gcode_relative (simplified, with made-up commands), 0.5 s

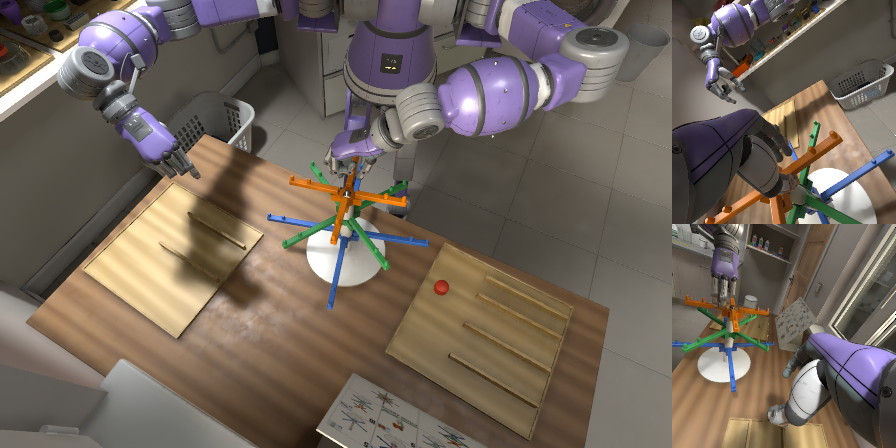R 479 -384 317, -11 24 -97, 68 73 10, 29, tips 15 16 125, 15 77 125, 6 43 74, -10 40 66. L 431 -61 289, 4 -3 -100, 11 99 -3, 25, tips 15 -27 124, 24 -67 125, 6 -67 125, -10 -40 66. Base. Camera 930 -16 918, -51 -8 -86, -14 99 -1

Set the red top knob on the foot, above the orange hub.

T1 G91 G1 X0.0 Y0.0 Z0.0 A0.0 B0.0 C0.0 S28.7
T2 G91 G1 X-85.1 Y-11.1 Z30.3 A0.4 B0.4 C0.1 S24.7
